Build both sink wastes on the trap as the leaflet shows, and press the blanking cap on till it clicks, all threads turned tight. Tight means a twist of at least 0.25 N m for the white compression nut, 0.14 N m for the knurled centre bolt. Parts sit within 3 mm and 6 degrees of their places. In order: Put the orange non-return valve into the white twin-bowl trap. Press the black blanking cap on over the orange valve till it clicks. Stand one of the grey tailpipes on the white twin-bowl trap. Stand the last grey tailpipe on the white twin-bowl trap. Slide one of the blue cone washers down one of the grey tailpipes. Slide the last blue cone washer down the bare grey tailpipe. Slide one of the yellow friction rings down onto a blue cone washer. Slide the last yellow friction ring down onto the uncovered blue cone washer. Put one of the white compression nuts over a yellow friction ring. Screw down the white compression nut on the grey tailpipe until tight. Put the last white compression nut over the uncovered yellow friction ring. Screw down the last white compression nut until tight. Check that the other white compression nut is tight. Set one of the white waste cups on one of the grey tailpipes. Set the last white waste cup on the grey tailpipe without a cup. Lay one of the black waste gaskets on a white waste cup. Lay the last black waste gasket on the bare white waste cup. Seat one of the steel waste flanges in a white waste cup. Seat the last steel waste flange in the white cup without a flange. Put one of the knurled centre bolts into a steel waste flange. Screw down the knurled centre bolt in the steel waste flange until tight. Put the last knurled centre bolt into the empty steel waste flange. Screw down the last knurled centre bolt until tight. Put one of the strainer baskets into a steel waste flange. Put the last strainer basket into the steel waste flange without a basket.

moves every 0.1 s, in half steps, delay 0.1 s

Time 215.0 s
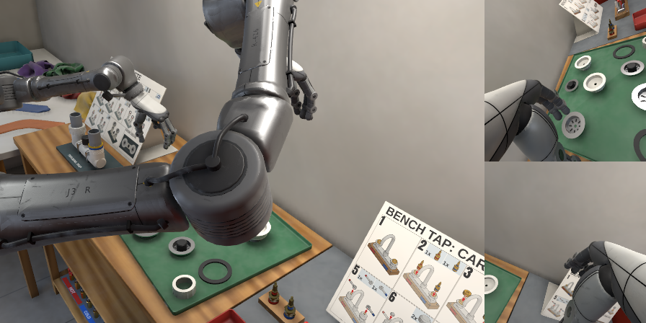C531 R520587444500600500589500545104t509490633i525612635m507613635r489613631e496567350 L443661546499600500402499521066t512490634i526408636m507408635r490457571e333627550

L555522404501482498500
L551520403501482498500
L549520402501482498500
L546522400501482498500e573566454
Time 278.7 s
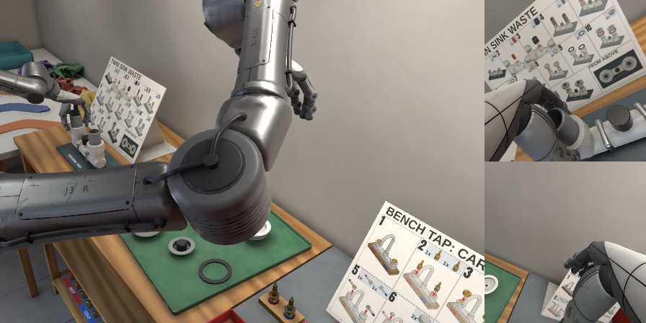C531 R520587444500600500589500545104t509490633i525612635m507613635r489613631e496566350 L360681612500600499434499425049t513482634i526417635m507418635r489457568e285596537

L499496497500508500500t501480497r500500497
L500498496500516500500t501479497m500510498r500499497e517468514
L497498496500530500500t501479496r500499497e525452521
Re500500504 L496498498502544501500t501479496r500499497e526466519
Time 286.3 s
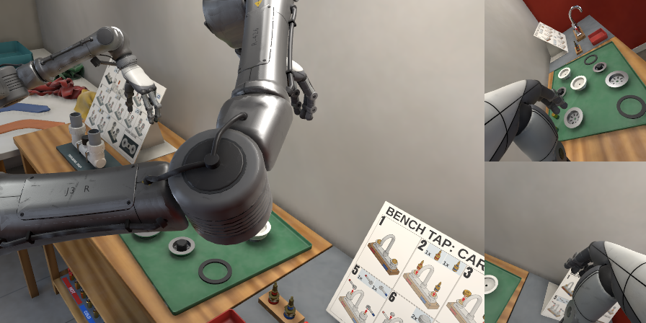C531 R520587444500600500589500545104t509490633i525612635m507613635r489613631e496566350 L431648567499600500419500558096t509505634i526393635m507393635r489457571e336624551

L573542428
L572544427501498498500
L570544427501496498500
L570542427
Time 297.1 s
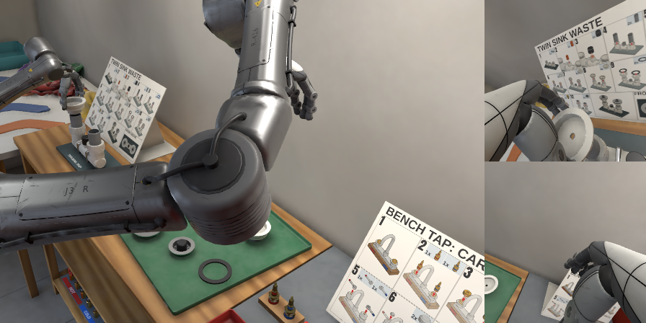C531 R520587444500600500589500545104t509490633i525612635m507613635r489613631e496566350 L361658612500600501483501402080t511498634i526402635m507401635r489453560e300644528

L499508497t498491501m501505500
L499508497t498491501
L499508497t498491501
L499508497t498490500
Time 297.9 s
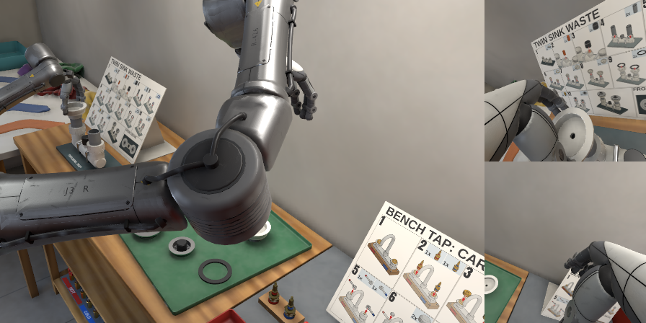C531 R520587444500600500589500545104t509490633i525612635m507613635r489613631e496566350 L361663612500600501483501402080t511498634i526402635m508401635r489453560e300646526

L499508497t498491500
Lt498491500
L499500497t498491500
Lt498491501
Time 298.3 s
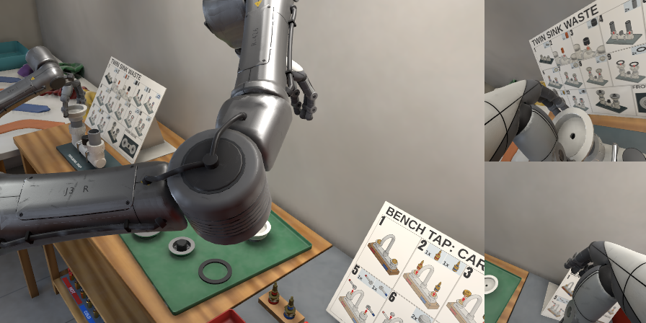C531 R520587444500600500589500545104t509490633i525612635m507613635r489613631e496566350 L361665612500600501483501402080t511498634i526402635m507401635r489453560e300647525

Lt498491501
Lt498490501
Lt499495500i499502500m500502500
Lt500500499i500500501m500500501
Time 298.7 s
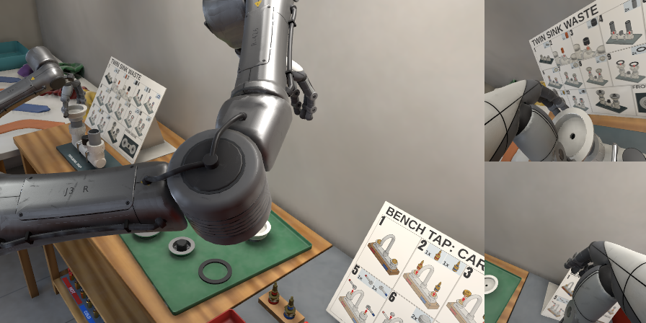C531 R520587444500600500589500545104t509490633i525612635m507613635r489613631e496566350 L361665612500600501483501402080t511498634i526402635m507401635r489453560e300647525

Lt500501500i500499500m500499500
Lt500501500
Lt500501500i500499499m500499499
Lt500501500i500498500m500498500
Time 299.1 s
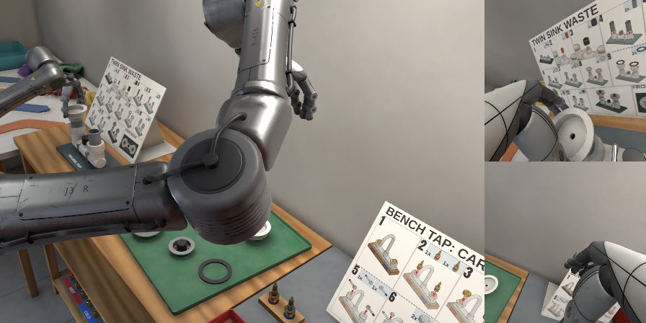C531 R520587444500600500589500545104t509490633i525612635m507613635r489613631e496566350 L361665612500600501483501402084t510500634i526401635m507399635r489453560e300647525

Lt499504500i500495500m500495500
Lt499505500i500493500m500494500r500502505
Lt499503500r500501505
Li499497500r500501506
Lm499499500r500501505
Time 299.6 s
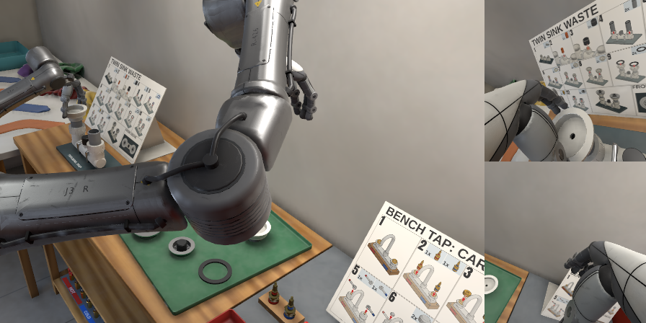C531 R520587444500600500589500545104t509490633i525612635m507613635r489613631e496566350 L361665612500600501483501402095t510505634i526394635m507394635r489454565e300647525

Lr500502505
Lr500502504
hold
hold
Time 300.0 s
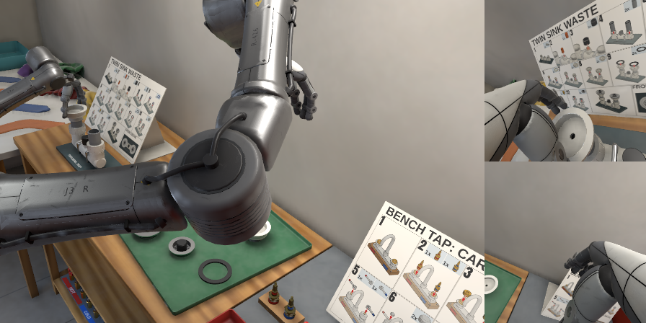C531 R520587444500600500589500545104t509490633i525612635m507613635r489613631e496566350 L361665612500600501483501402096t510505634i525393635m507393635r489457571e300647525

L499484497
L502470496
L515456497
L531448497500502500500
L559444496499506502500
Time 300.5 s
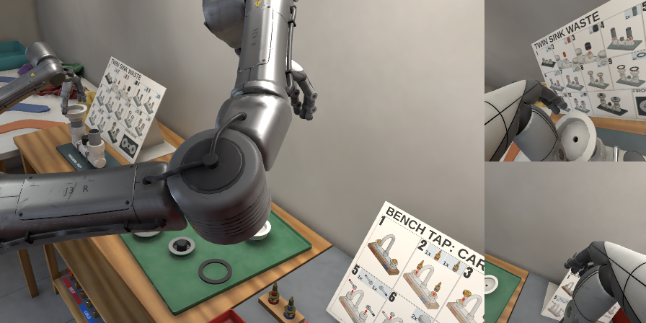C531 R520586444500600500589500545104t509490633i525612635m507613635r489613631e496566350 L362660612500600501483501402096t510505634i525393635m507393635r489457571e301645527

L583446495499508502500
L598452492500508500500
L602458488501510498500
L604458484501510498500
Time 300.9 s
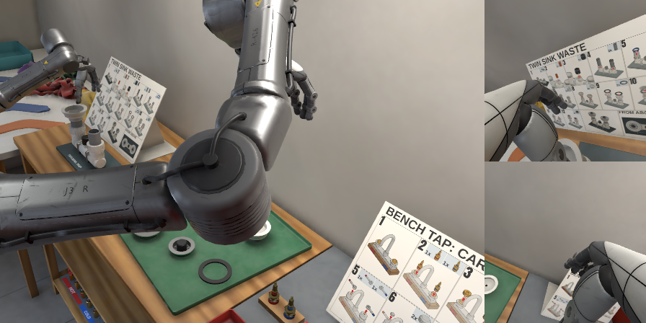C531 R520587444500600500589500545104t509490633i525612635m507613635r489613631e496566350 L378650612500600501478501402096t510505634i525393635m507393635r489457571e311640537

L605458480500510500500
L604460477500510500500
L603460474501510498500
L601460469501510498500
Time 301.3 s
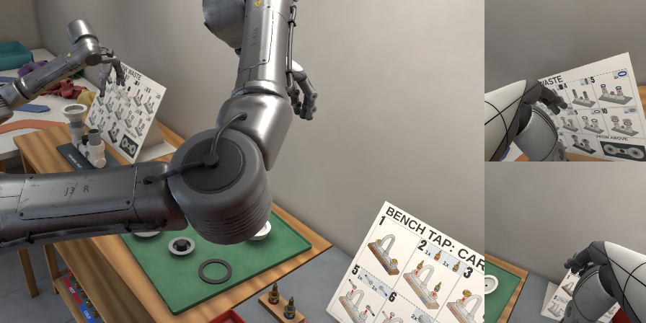C531 R520587444500600500589500545104t509490633i525612635m507613635r489613631e496566350 L400642608499600501471501404096t510505634i525393635m507393635r489457571e327635544

L602460464501510498500
L602464460499510497500
L602470455499510497500
L599480452500510500500
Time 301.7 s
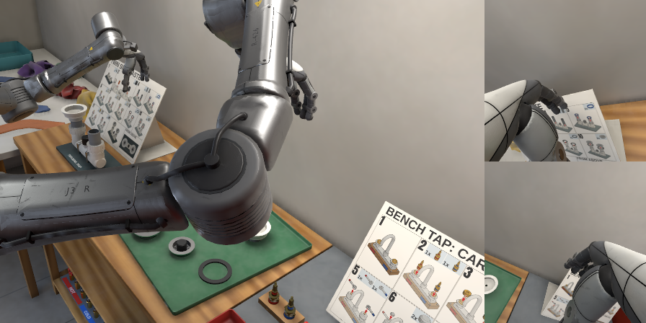C531 R520587444500600500589500545104t509490633i525612635m507613635r489613631e496566350 L422634602500600501465501406096t510505634i525393635m507393635r489457571e344631549

L599488449500510500500
L600494443501510498500
L597496439501510498500
L595500436501510498500e575496484
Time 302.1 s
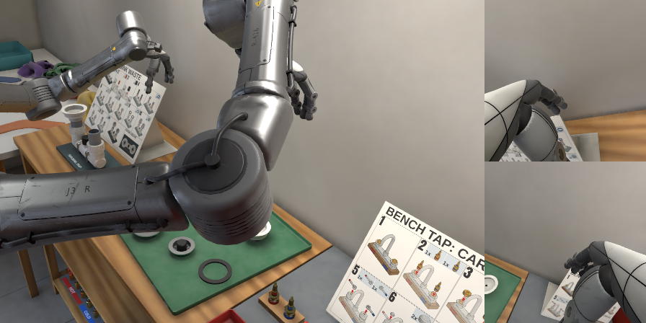C531 R520587444500600500589500545104t509490633i525612635m507613635r489613631e496566350 L444632592499600501458501409096t510505634i525393635m507393635r489457571e361630548

L591506434499510497500
L586518431499510497500
L582530429500510500500
L578540429500508500500
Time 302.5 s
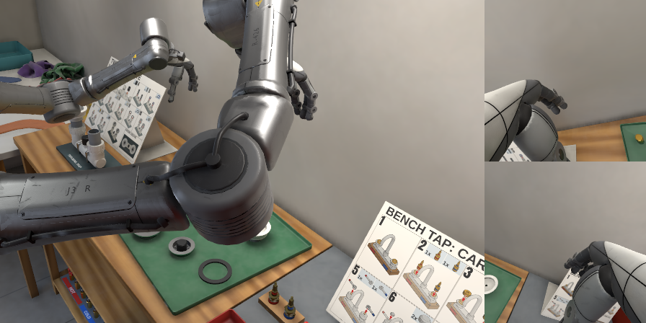C531 R520587444500600500589500545104t509490633i525612635m507613635r489613631e496566350 L464634578500600501452501412096t510505634i525393635m507393635r489457571e376630544

L576544428501508498500
L572546427501508498500
L568546426499508497500
L566548422498508499500e546518461
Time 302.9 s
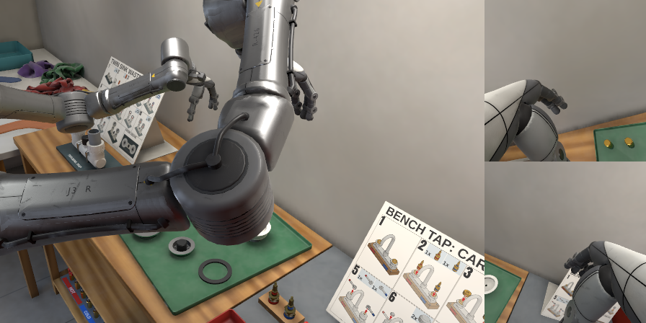C531 R520587444500600500589500545104t509490633i525612635m507613635r489613631e496566350 L480643564500600501447501415096t510505634i525393635m507393635r489457571e388634537

L563548418500510500500e544516460
L561548417501510498500e544516458
L558548415501508498500
L554548413499508497500
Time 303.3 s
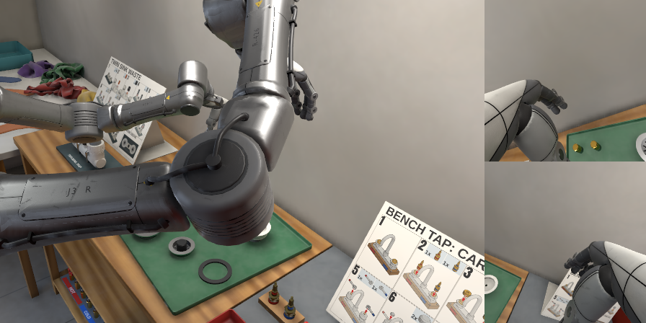C531 R520587444500600500589500545104t509490633i525612635m507613635r489613631e496566350 L494654547500600501441501419096t510505634i525393635m507393635r489457571e397638528

L553546412498508499500
L551546411500508500500
L547546410501508498500
L544546408501508498500e535510449
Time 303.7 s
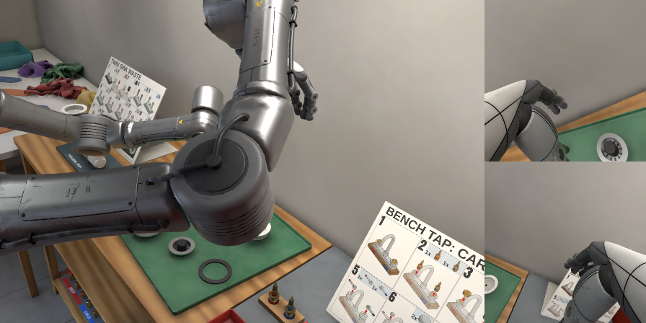C531 R520587444500600500589500545104t509490633i525612635m507613635r489613631e496566350 L506664529500600501437500422096t510505634i525393635m507393635r489457571e405642518

L540546406499508497500e535508449
L538546407499508497500e534508446
L533544411500508500500
L526540423500508500500
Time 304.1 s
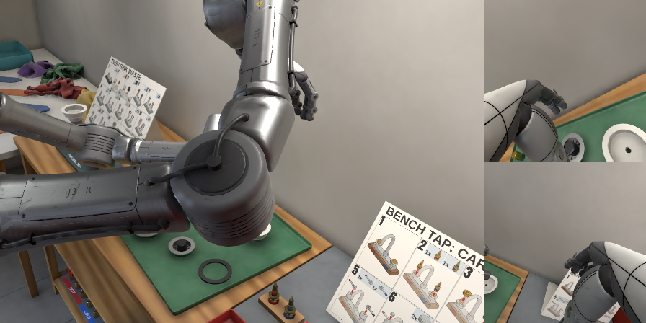C531 R520587443500600500589500545104t509490633i525612635m507613635r489613631e496566350 L515675509500600501433501426096t510505634i525393635m507393635r489457571e412645507

L520534438
L509532462499504497500
L503526481
L498516495
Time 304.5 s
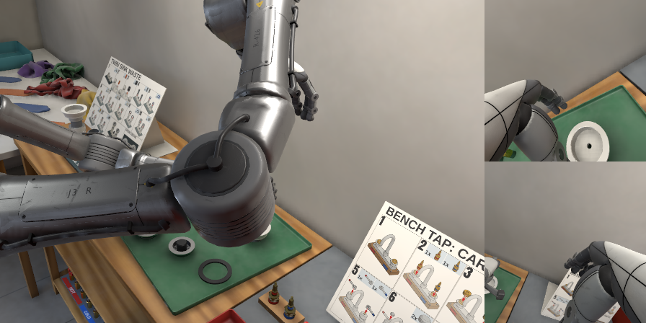C531 R520587443500600500589500545104t509490633i525612635m507613635r489613631e496566350 L520683496500600501430501429096t510505634i525393635m507393635r489457571e416646498

hold
hold
hold
hold
hold
